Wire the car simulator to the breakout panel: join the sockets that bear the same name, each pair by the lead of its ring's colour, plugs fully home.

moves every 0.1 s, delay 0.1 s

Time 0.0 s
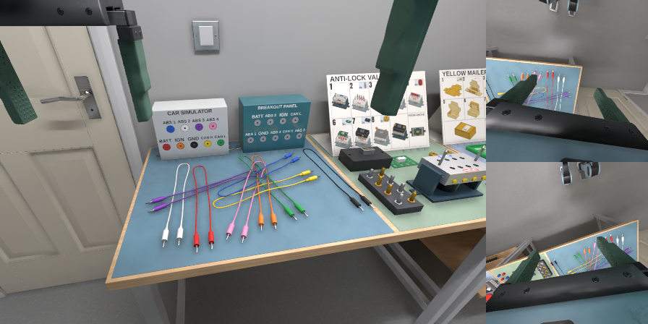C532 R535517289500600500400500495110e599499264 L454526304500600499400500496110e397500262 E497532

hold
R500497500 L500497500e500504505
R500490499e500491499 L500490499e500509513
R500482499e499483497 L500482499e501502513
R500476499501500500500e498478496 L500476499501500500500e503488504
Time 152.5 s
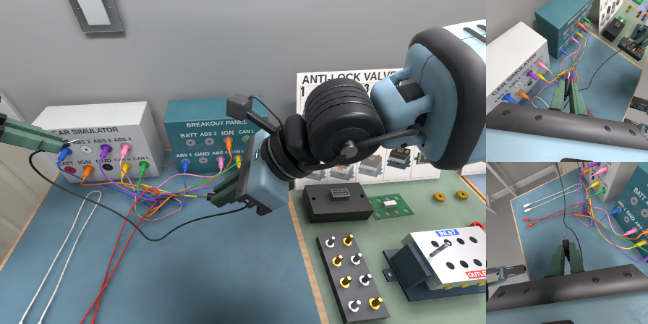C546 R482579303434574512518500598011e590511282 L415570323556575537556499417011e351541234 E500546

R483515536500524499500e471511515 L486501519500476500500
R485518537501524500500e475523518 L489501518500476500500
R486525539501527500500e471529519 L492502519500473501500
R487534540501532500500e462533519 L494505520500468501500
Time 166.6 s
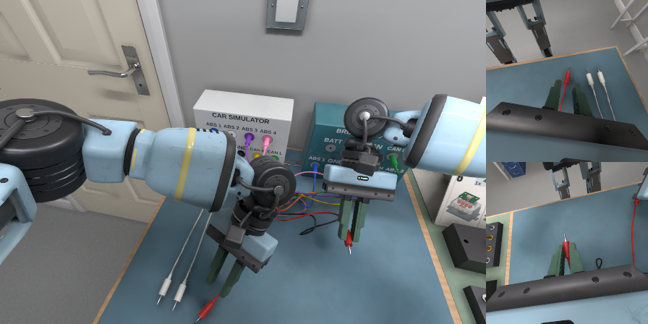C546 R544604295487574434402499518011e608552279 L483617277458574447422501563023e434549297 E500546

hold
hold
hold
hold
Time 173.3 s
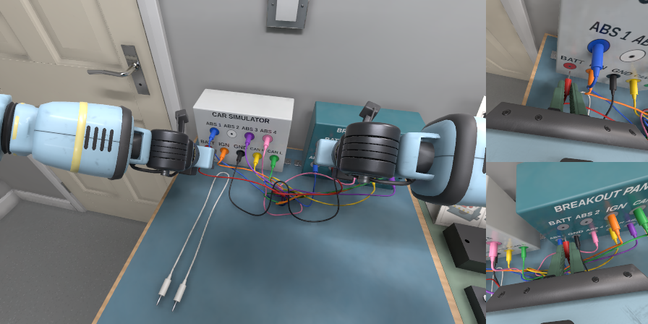C546 R547599342514575565598500478011e611552276 L468617360515575565598500478012e403536291 E500546

hold
hold
R500500501 L500500501
R501500504 L500500503
R501500506 L500500504
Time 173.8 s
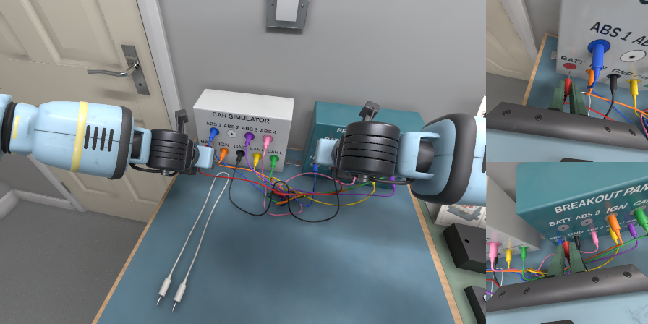C546 R547599343514575565598500478011e611552277 L468617360515575565598500478012e403536291 E500546

R501501506 L500500505
R502501507500500499500 L501500506
R502500509e498496502 L502500508
R502500508 L502500507
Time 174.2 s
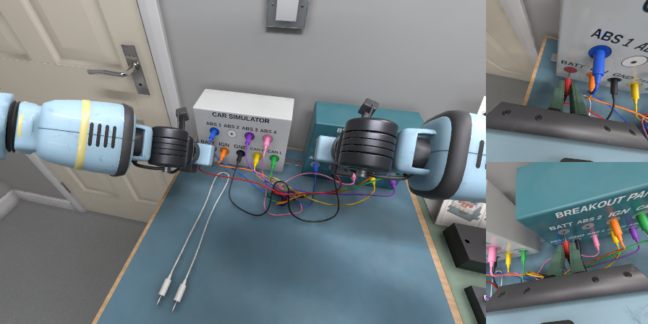C546 R548599345515575565598500478011e610552277 L468617362515575565598500478012e404536292 E500546

R501499504 L501500503
hold
hold
R501499504 L501500504
R502499508 L502500508
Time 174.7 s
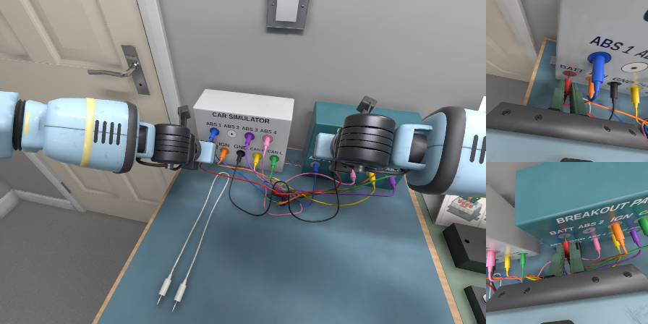C546 R548600347515575565598499478011e610551278 L469617364515575564598500478012e405536292 E500546

R503499512 L503500511
R503499514 L503500513
R504499515 L503500514
R504499517 L503500515
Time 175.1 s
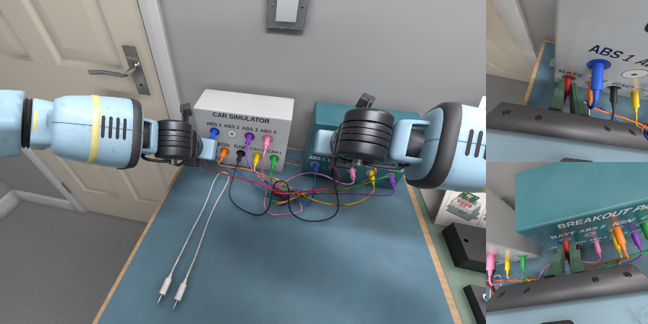C546 R549600350515576564598499478011e609551279 L470617367514576564598500478012e407537294 E500546

L502500513
L502500512e505498501
R502500509 L501500509
R502500505 L501500505
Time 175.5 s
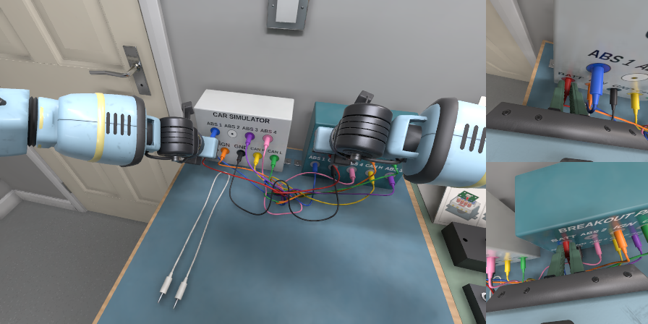C546 R549600352515576563598499478011e609551280 L470617369514576563598500478012e409537295 E500546

R501500501 L500500501
R500500498 L499500498
R500500498
hold
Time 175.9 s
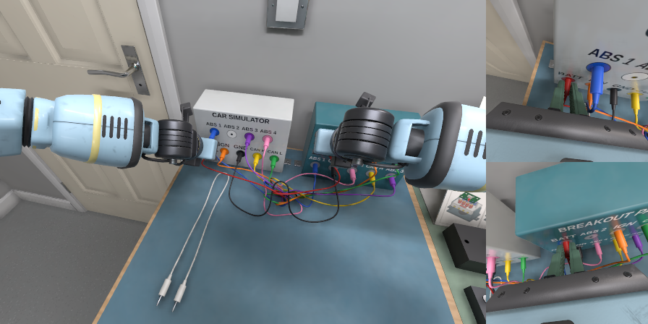C546 R549600350514575564598500478011e609552278 L470617367515575564598500478012e407536293 E500546

hold
R500500498501500500512 L499500498500500500512
hold
hold
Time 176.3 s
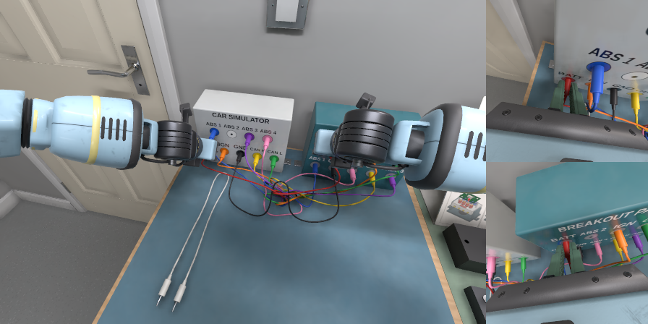C546 R549600350514574565598500478023e609552278 L469617367515575564598499478023e407537293 E500546

L501499500
R500498497 L500497497
R498493491 L498493491
R496487483 L496485483
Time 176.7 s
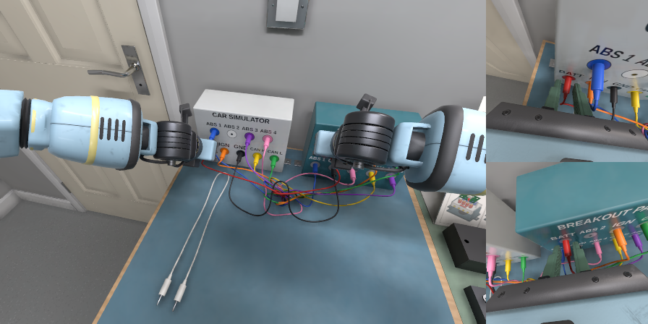C546 R549599349514574565598500478023e610552277 L469617366515575564598500478024e406536292 E500546

R495484477e503491498 L495475477e485480490
R494484477500497500500e506489496 L495465477500502500500e482472488
R492487481499491500500 L495459481500507500500e480470484
R490492486499483500500 L495458486500515500500e474474480
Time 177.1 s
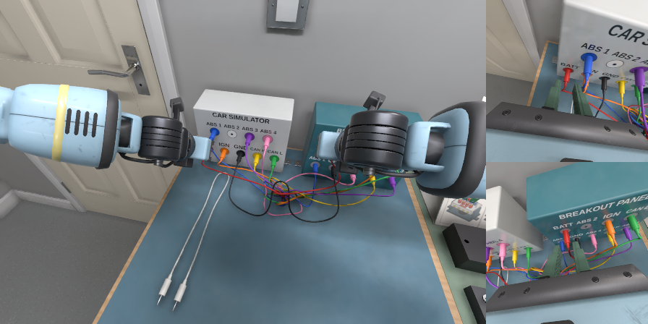C546 R547593341513574566598500480023e612548276 L467607358516575565597500477024e400528289 E500546

R487496492500476500500 L495463490500522501500e470485479
R485500494500471500500 L494470492499525501500e474488480
R483500493500472500500 L494477492499524500500e479489482
R482500491500475500500 L494481491500522500500e483490484
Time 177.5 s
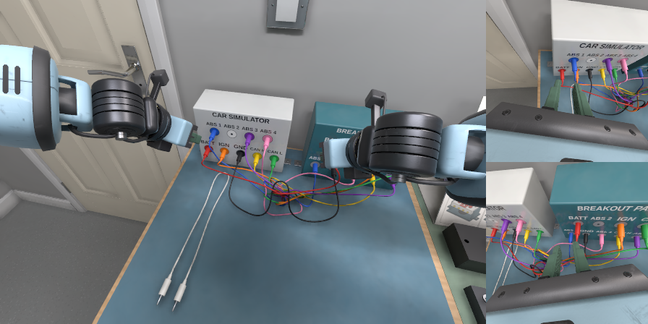C546 R541591336491574566599500513023e618547270 L465591352533575557587500450024e388520280 E500546

R480500490500477500500 L493485490501521500500e484496486
R478501488499476500500 L492489488501522500500e480510488
R474500485499474500500 L490495485500523500500e477522489
R471500484500473500500 L489498483500524500500e478527490
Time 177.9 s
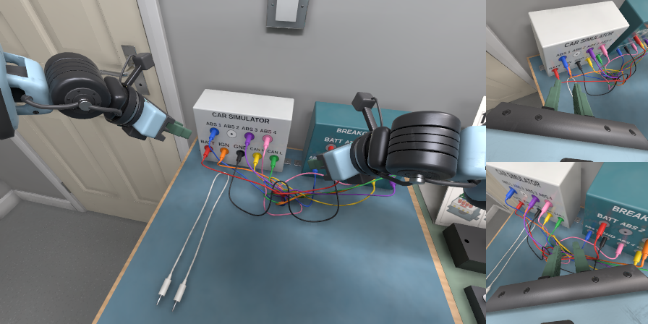C546 R532591332468575559588500548023e621546267 L462584348550575544567500425024e380519274 E500546

R465501479500470500500 L487500477500528500500e480529490
R460500473500465500500 L485499471500532500500e481526488
R456501467499462500500 L483501466500534500500e485522489
R453500465500460500500 L482500463501535500500e489516491
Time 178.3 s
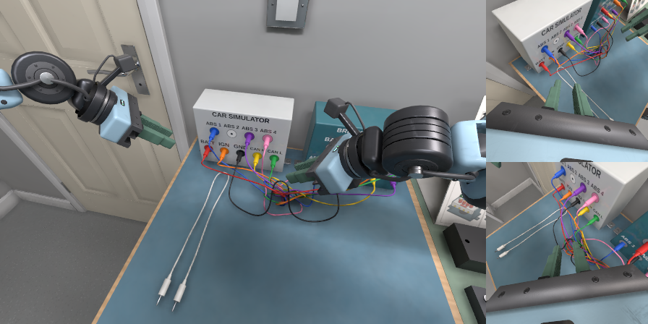C546 R515591321443575534552500586023e617544271 L455583336564575517526499403024e370533268 E500546

R452501464500460500500e472508525 L481501461500536500500e493512494
R453501463500460500500 L480502460500536500500e497508498
R454503464500460500500 L481501460500536501500
R454506466500460500500 L481501460500536501500
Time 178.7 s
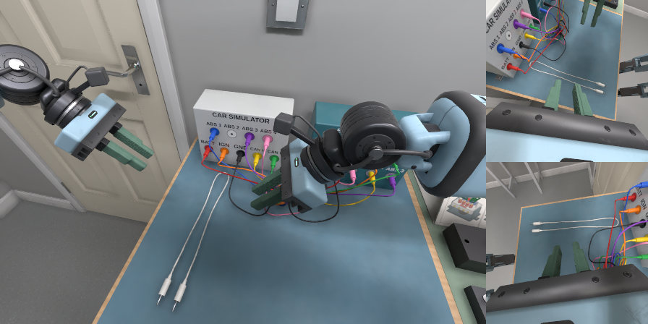C546 R497591307434575501502500600023e607547280 L448583322566574486480500402024e367536266 E500546

R455513470500459500500 L481505461500536501500
R457518474500459500500 L481507462500536501500
R463526477500460500500 L483511465500536501500e505500506
R468532481500460500500 L484514468500536501500
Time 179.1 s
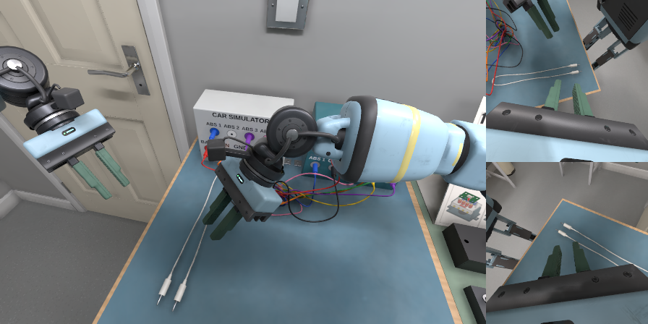C546 R475597292447575459439500579023e576558293 L439585303547574452428501430024e368538267 E500546

R476535486500462500500 L487516472500536501500
R482534492500466500500 L489518477500535500500
R489530497500475500500 L492517483500529500500
R494525499501485500500 L495514489500522501500e510501510
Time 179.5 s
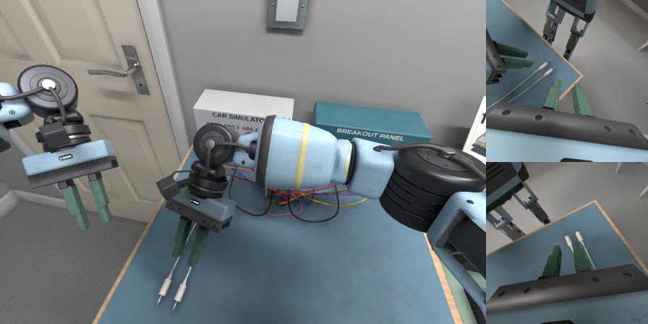C546 R466612287476574437407500537023e550565293 L433592292517574435403501475024e372541272 E500546

R498518501501494500500 L498510494500513501500
R500512501 L500506498
R501507501500500500500
R500502500 L500501501500500500500
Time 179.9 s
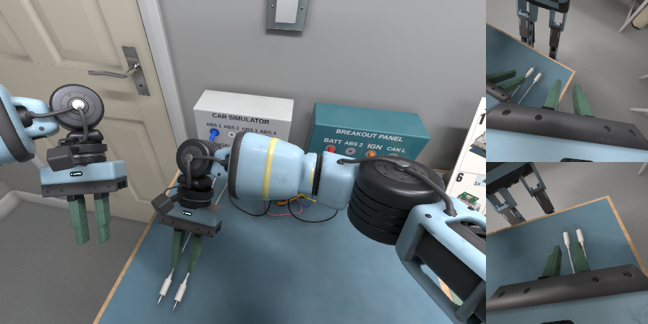C546 R465619287481574436404500528023e546568292 L432596290506574433400500491024e374542274 E500546

hold
hold
R500500500
R499502496
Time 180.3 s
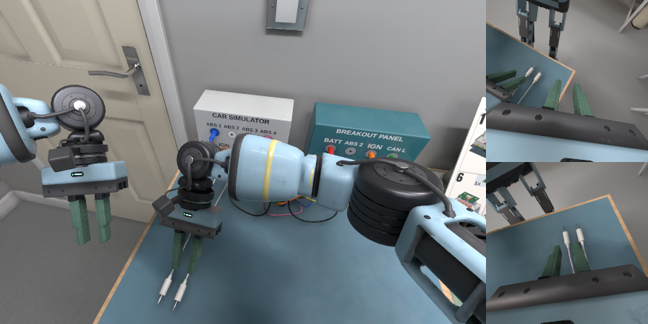C546 R465620287481574436404500528023e546568292 L432596290506574433400500491024e374542274 E500546

R498505491
R497510486
R496514484
R496517485
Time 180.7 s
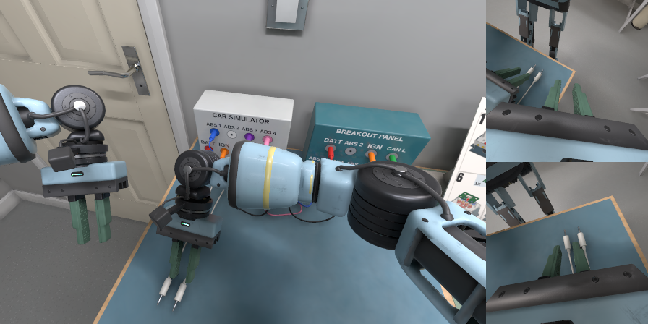C546 R464623283481574436404500528023e546570292 L432596290506574433400500491024e374542274 E500546

R497516488500499500500
R498511494
R500507498
R500504500
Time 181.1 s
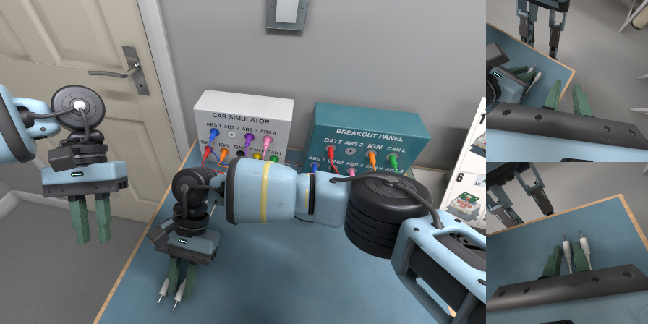C546 R462628279482574435404500527023e545574290 L432596290506574433400500491024e374542274 E500546

hold
hold
R500503500500500499477
hold
hold
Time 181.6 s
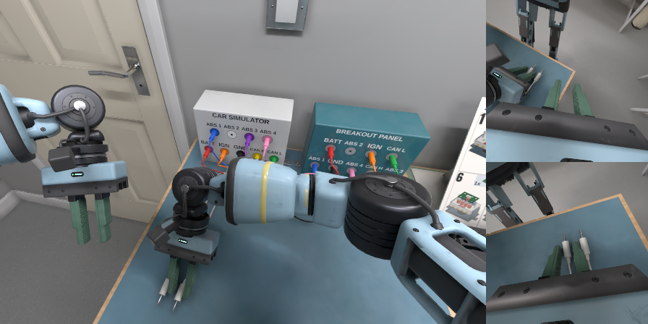C546 R462628279482574435404500527015e545574290 L432596290506574433400500491024e374542274 E500546

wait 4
L500500500
hold
hold
R503497499 L503500490500503500500
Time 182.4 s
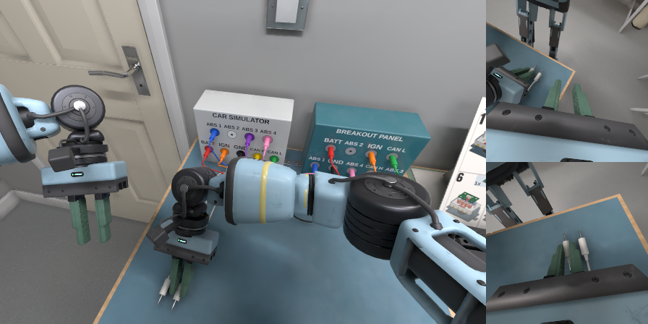C546 R462628279481574435404500527011e545574290 L432596290506574433400500491024e374542274 E500546

R507490500 L507500478500507500500
R518478503501500500500 L515501468500509500500
R533471505e537482510 L522504466500510500500
R549468508e551481508 L530511479500511500500e520502519
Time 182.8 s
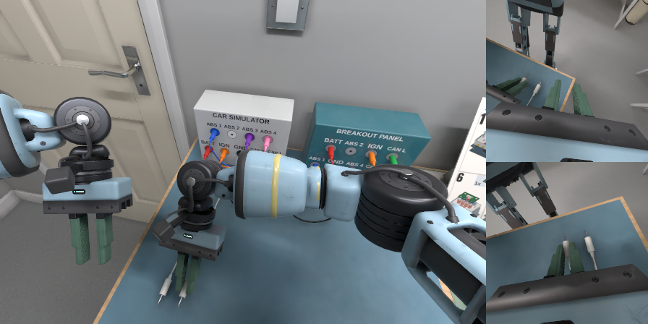C546 R468622279482575436404500527011e550571292 L437596280499574433400500501024e374542274 E500546

R560470510499500500500e558483503 L535519499500511500500
R564477511e560487496 L538529522500511500500
R561486510e554490492 L538537535500511500500
R547494508e540494491 L528538530500509500500
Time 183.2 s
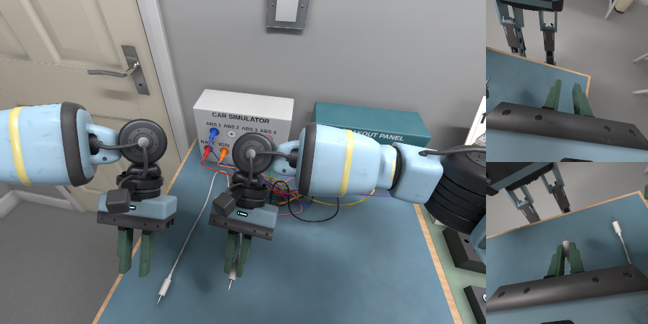C546 R496610284481575436404500528011e579562292 L453608284486574434402500520024e393547288 E500546

R532499505e525496493 L515534519500506500500
R515500501 L505524509
R504500500 L501515503
L499507501
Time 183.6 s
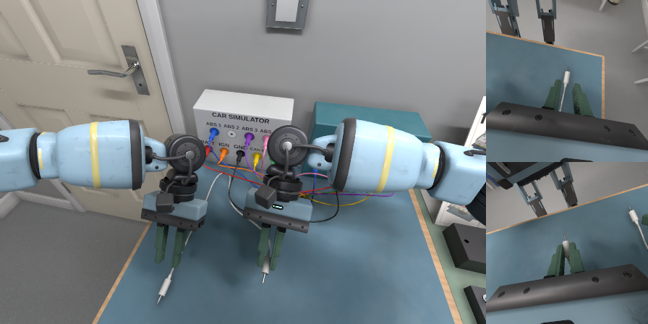C546 R504610285482575436404500527011e586561290 L458618289483574435403500526024e402553291 E500546

hold
hold
hold
L499503496
L498506491
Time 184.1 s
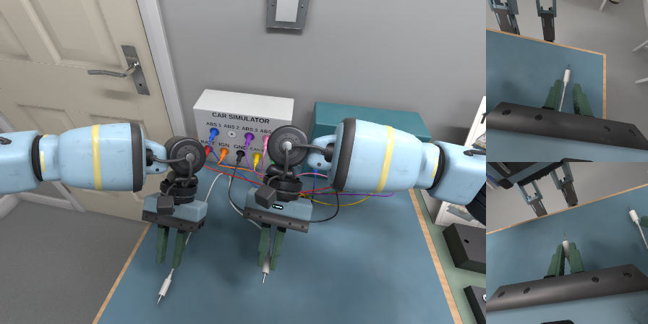C546 R504610285482575436404500527011e586561290 L458619289483574435403500526024e402553291 E500546

L496510486
L495514484
L496517486
L498516490
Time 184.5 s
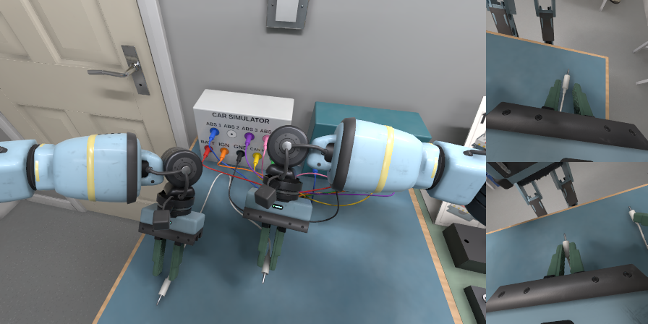C546 R504610285482575436404500527011e586561290 L456624284483574435403500526024e399556290 E500546

L499512495
L499507498
L500503500
L500502500500501500477
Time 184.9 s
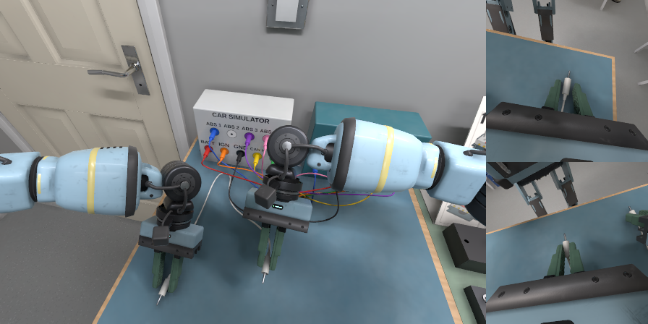C546 R504610285482575436404500527011e586561290 L456629281483574435403500526024e399559289 E500546

hold
hold
hold
hold
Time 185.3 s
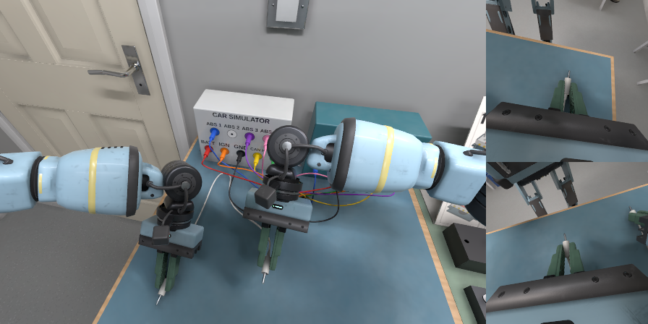C546 R504610285482575436404500527011e586561290 L455629281482574435404500526011e399559289 E500546

hold
R501497500 L501497499
R501492500500502500500 L501490499500497499500
R503485499500509500500 L501476499500491500500e487485496
R506479499500517500500 L502464500500483500500e480480493
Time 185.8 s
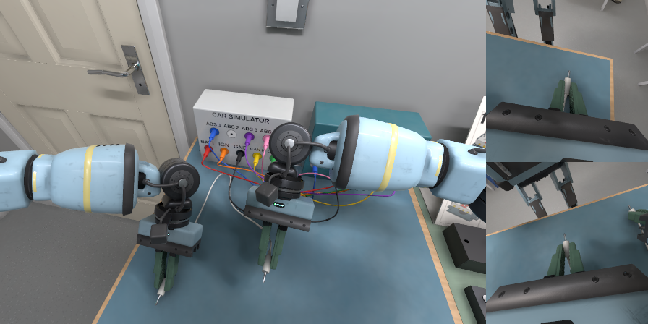C546 R505607285479575437405500533011e588560289 L456624281486574434402500520011e396556288 E500546

R511473501500526501500 L505456504500473500500e471478487
R516470504500534501500 L507452508500465500500e466478482
R522469507500537500500 L510449514500461499500e468477480
R527469509500538500500 L512449519499461499500e472478480
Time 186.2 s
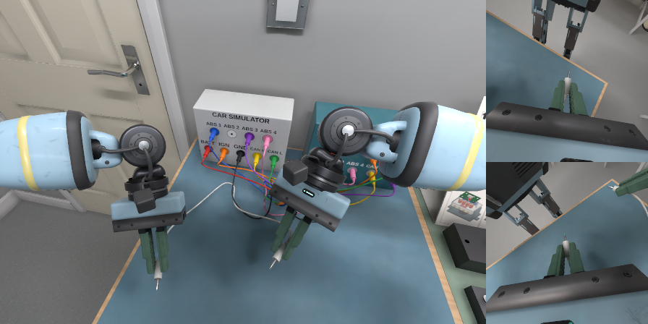C546 R512594287452575454430500572011e608553278 L459603284518575436404500473011e383546281 E500546

R529469513500538501500 L514450525499461499500e478479482
R531472517500537501500 L515454529499461500500e484481485
R532477522500537500500 L516461534500461500500e486483486
R533483525499538500500 L517471538500461500500e491485490
